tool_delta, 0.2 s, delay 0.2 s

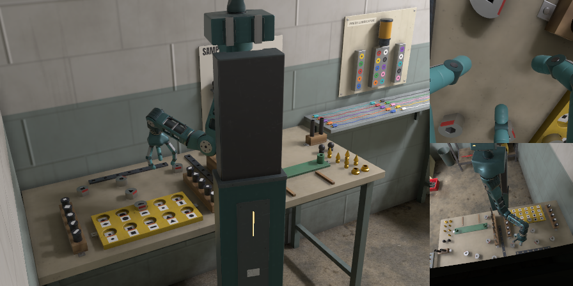R -264 905 1787, 8 100 -3, 27 -5 -96, 78, tips 0 -47 153, 41 24 153, -41 24 153. Base. Camera 990, -1 42 91, 100 3 0

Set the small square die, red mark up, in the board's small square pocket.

R568445517505493509501t500500500i500501500m500500500 B500500500
